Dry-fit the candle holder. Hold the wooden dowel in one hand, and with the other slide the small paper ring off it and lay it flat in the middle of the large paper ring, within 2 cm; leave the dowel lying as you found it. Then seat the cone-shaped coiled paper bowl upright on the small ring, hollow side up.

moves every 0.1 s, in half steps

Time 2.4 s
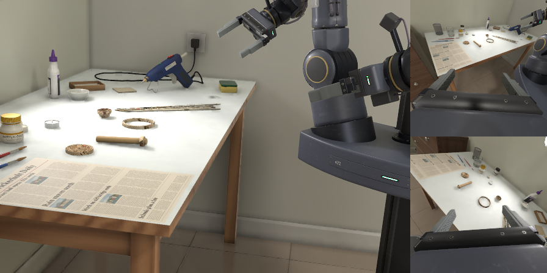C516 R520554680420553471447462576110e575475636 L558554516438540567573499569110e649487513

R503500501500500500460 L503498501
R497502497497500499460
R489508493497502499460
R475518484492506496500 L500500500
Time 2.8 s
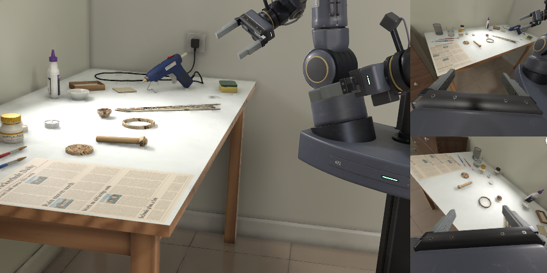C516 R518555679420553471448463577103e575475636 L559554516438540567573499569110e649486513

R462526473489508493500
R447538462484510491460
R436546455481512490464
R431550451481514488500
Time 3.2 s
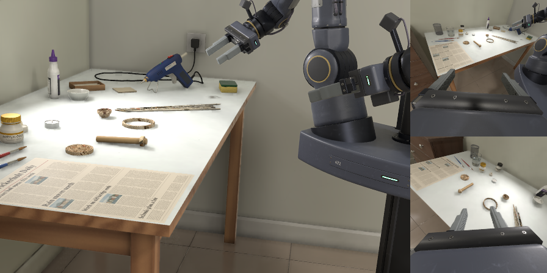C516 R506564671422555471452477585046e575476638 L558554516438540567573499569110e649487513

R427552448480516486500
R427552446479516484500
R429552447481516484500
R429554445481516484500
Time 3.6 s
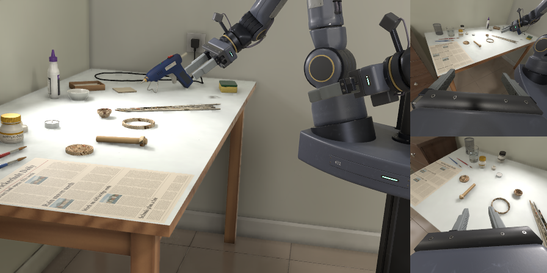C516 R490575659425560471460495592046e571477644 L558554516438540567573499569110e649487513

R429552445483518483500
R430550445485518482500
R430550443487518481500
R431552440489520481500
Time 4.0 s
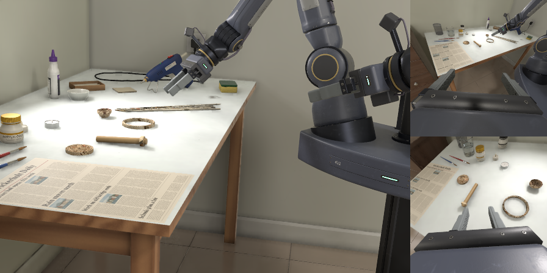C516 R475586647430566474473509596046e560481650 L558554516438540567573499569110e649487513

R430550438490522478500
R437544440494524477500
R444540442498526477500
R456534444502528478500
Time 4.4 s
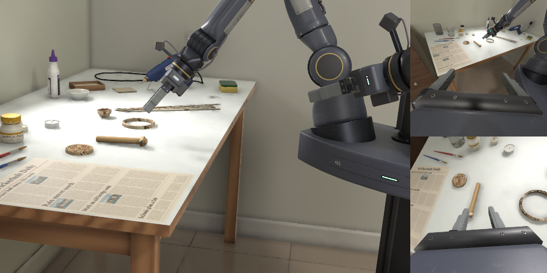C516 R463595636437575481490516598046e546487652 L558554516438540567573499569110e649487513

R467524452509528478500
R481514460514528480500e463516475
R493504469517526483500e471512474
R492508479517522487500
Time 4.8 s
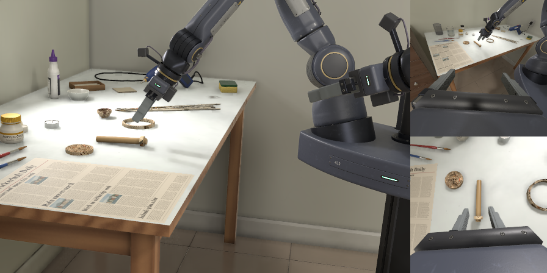C516 R458599626448585502513506599046e538491647 L558554516438540567573499569110e649487513

R485522488514518493500
R482530498509510497500
R484528502504504499500
R489516504
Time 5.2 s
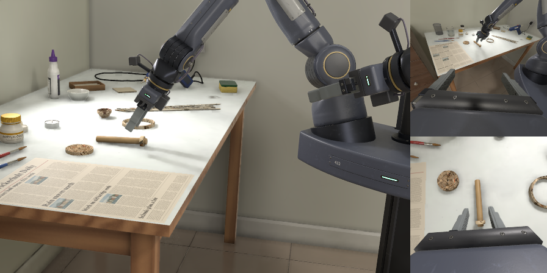C516 R455605625451587510520500598046e531495642 L558554516438540567573499569110e649486513

hold
R502498499500500500500
hold
R503498501500500500494
R499504503
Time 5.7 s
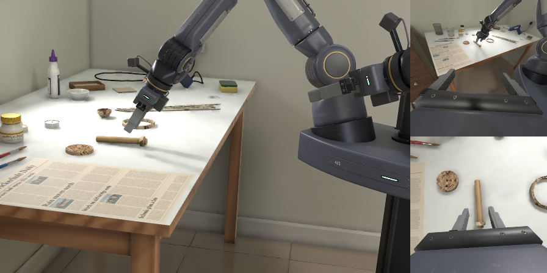C516 R454606625451587510520500598046e530496642 L558554516438540567573499569110e649486513

R496512501
R494524502
R494534500
R496536501
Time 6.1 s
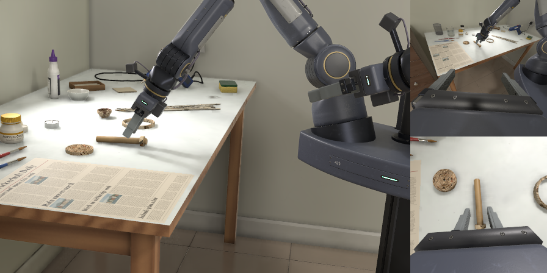C516 R453611626451587510520500598040e526499641 L558554516438540567573499569110e649487513

R498526501
R501514502
hold
hold
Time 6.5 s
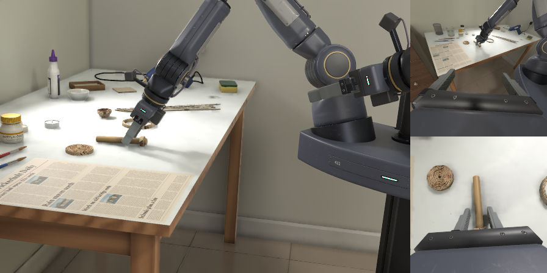C516 R452615626451587510520500598040e524501639 L558554516438540567573499569110e649486513

R502498499
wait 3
R503496501
hold
hold
R502498499500500500460
hold
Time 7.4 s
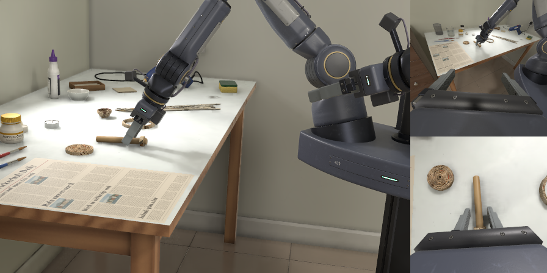C516 R452614626451587510520500598040e524501640 L558554516438540567573499569110e649487513

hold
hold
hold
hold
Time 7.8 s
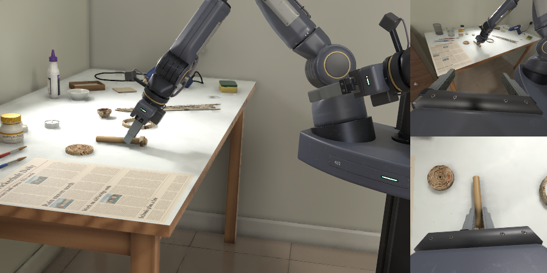C516 R452614626451587510520500598016e524501640 L558554516438540567573499569110e649487513

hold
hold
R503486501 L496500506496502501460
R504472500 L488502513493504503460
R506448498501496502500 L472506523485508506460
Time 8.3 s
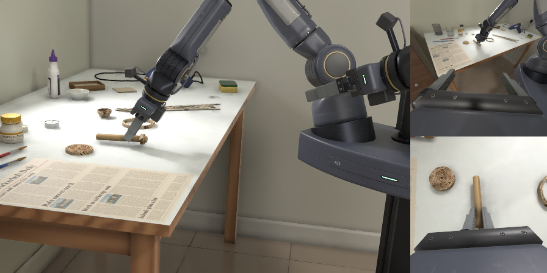C516 R453612626451587510520500598015e525499640 L557554517438541567574501568108e648486513

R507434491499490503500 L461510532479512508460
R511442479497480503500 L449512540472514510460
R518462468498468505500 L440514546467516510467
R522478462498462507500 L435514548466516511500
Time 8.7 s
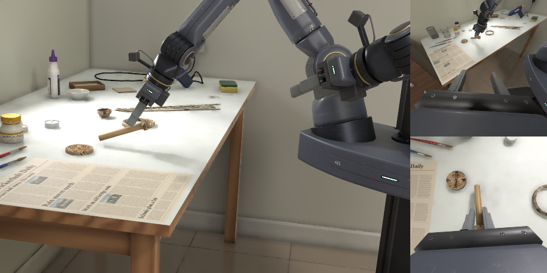C516 R454602623449586504509501600017e533493644 L548556524441548565579515560057e642487514

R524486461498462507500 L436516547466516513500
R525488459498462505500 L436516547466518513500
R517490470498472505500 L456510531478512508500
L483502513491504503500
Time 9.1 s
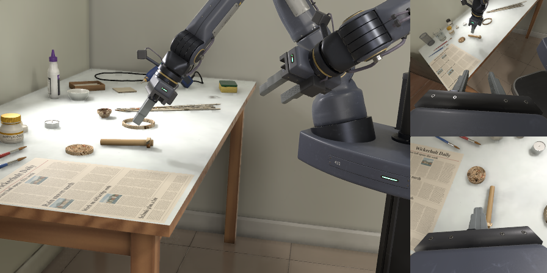C516 R459599614446583487480502598000e537491646 L533560534445559559584535543046e633488516

hold
hold
R501502504500502500540 L502500499
R501506508501506497540
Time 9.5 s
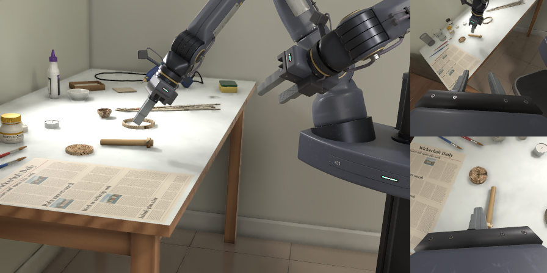C516 R459599614446583487480502598000e537491646 L533560534445560558583536542046e633488516

R499512513502514495540 L503498501
R499518520502520495540
R498522524502522495536
R498520524504522494500
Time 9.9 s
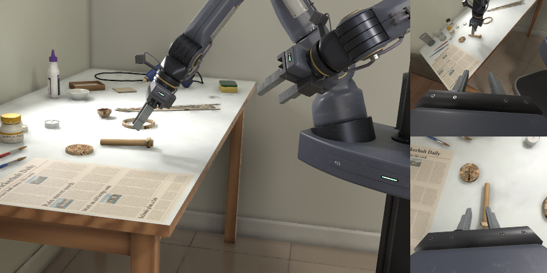C516 R458603618448585495492501600039e534493644 L533560534445560558583536542046e633488516

R498516518502518495500
R500510511501510497500
hold
R503498501500502500500
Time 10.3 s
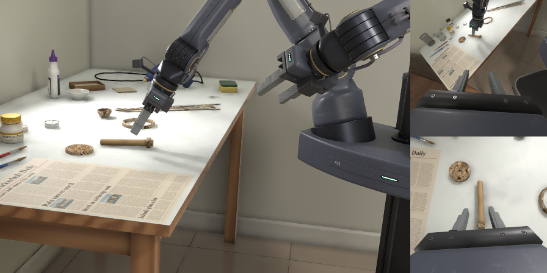C516 R457605620450586500501500600047e532494643 L533560534445560558583535542046e633488516

hold
hold
R501506502500502500494
R500516504500504500500
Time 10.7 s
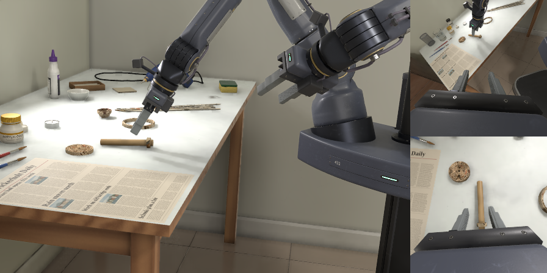C516 R457606621450586501502500600047e531495643 L533560534445560558583536542046e633488516

R498530507500504500500
R498536507500506500500
R500534504
R501522502
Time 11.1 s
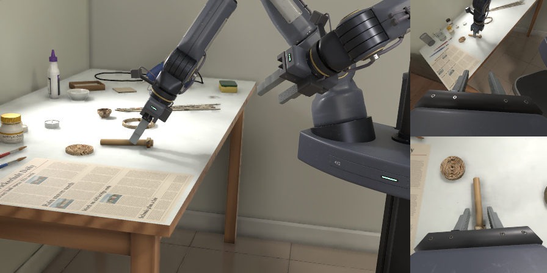C516 R457613622450587503505500600041e527498640 L533560534445560558583535542046e633488516

R503510501
hold
hold
hold
R502498499500500500460
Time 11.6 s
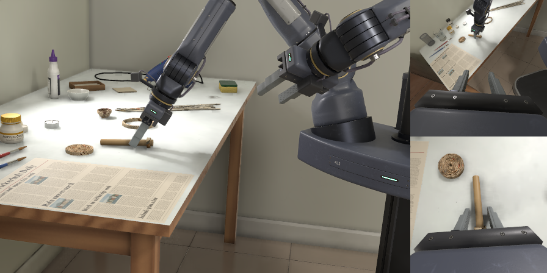C516 R457615622450587503505500600041e526499639 L533560534445560558583535542046e633488516

hold
hold
hold
hold
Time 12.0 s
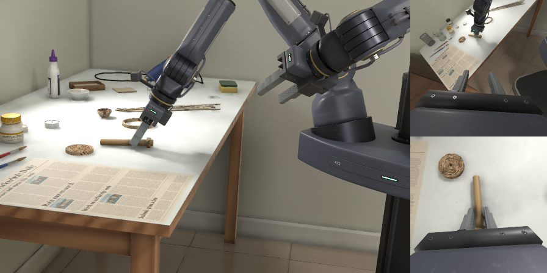C516 R457615622450587503505500600017e526499639 L533560534445560558583535542046e633488516

hold
hold
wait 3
R503486501
R503470501
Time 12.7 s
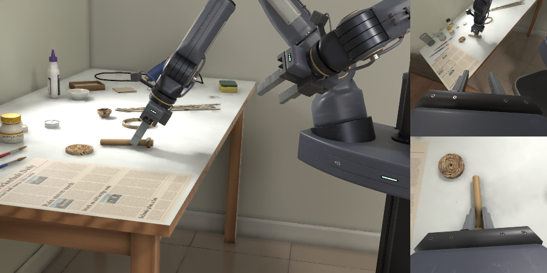C516 R457614622450587503505500600016e526498640 L533560534445560558583535542046e633488516

R506448498501496502500
R509434490499488503500
R513442478499478503500 L497500503496502501500
R518458468498468505500 L488502509493504503500
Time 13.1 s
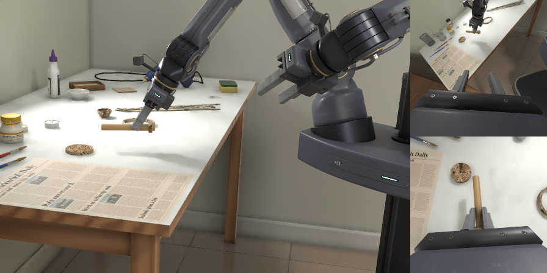C516 R458603620449586498497501600016e534493644 L533560535445560558583536542046e632488516

R520476461496464508500 L475506518487508505500
R521484458496462508500 L465508526481510507500
R523486457496462508500 L453510534476512509500
R523486459496460508500 L445512542472514510500
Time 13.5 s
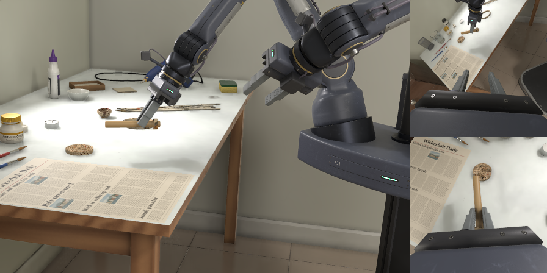C516 R461599612447584484474502596016e538491647 L527562539446564555584543533046e626489519

R525486459496460506500 L439514544467516510500
R523488459496462506500 L438512545467516510500
R525488459496462508500 L439512544468516512500
R525486459496462508500 L440512539468516512500
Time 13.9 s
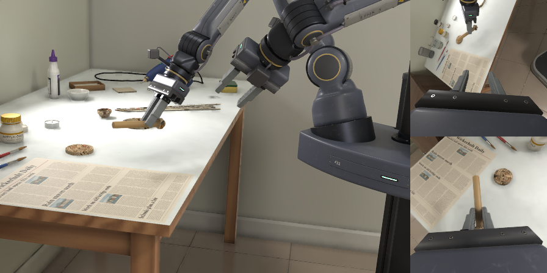C516 R467596603451580466445502584016e539494657 L512565549447572545583555509046e615491526

R525484459496460508500 L439512542468516512500
R525486459496460508500 L437512543468516512500
R525486459496462508500 L441512541468516512500
R526484456496460508500 L438512540468516512500
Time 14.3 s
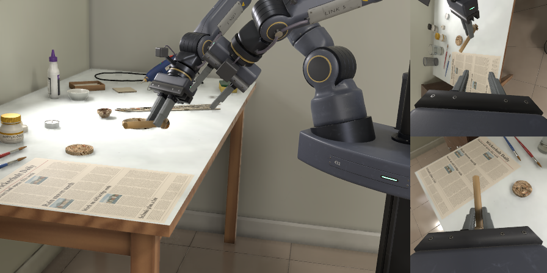C516 R471594594458577451424500565016e538502670 L498568558446577534578561485046e603494537

R525482459496462508500 L436516541469516509500
R526484461496462508500 L432524540471514509500
R524488466498466505500 L439536531479510508500
R521490471498472505500 L450542521489506506500
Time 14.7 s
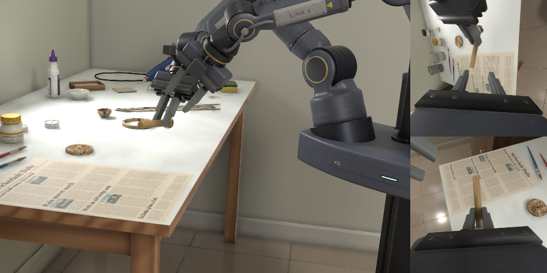C516 R476591586469574440410497543016e535514680 L484574566444580524572561465046e592503548

R516492479497480503500 L467536508
R512494487499488503500 L482522504
L494508502
R505496496500498500500
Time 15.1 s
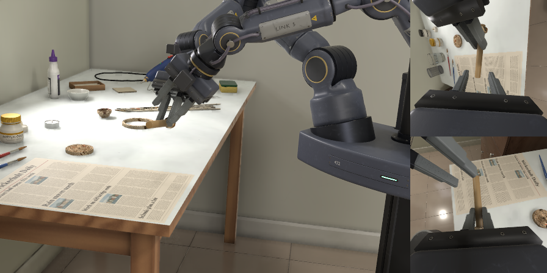C516 R478590583474573436406496534016e533519682 L479580567444579523571561464046e587509550

L502498499
hold
L502500499500500500494
L496506501
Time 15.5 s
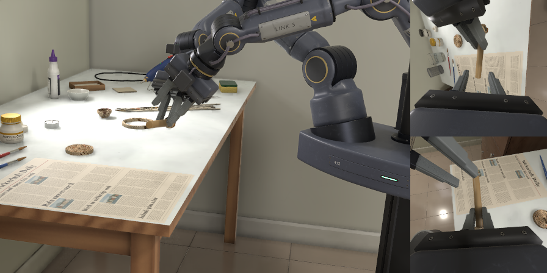C516 R478590583475573436406496533016e533519682 L479580567444579523571561464046e587509550

L488516502
L481528505498500501500
L474534505
L477528506
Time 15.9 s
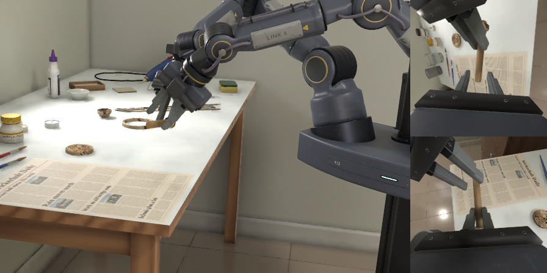C516 R478590583475573436406496533016e533519682 L475584568444579523571561463040e582515551

L484520504
L494508500
L500502500
hold
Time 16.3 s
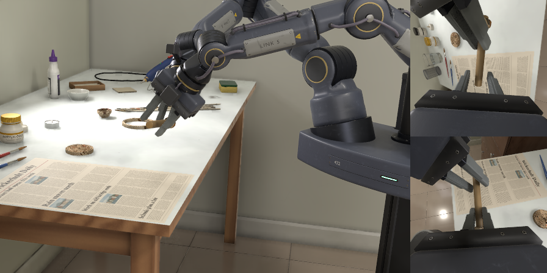C516 R478590583475573436406496533016e533519682 L472588569444579523571561463040e580519552

L503496501498498501460
hold
L503498501500500500500
hold
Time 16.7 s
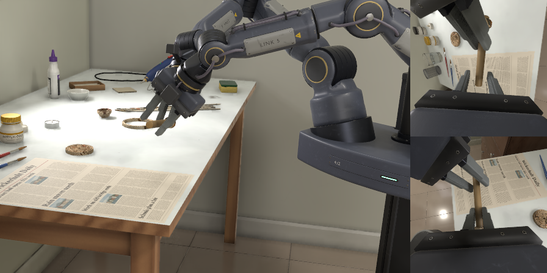C516 R478590583475573436406496533016e533519682 L472588569443579522571560463037e580518552

hold
hold
hold
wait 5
L504494500
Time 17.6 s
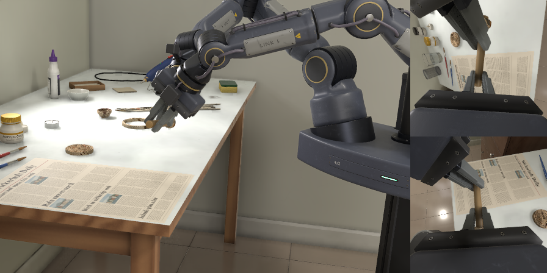C516 R478590583474573436406496534016e533519682 L472588569444580522571560463015e580519552

hold
hold
hold
R502500499501500502535
hold
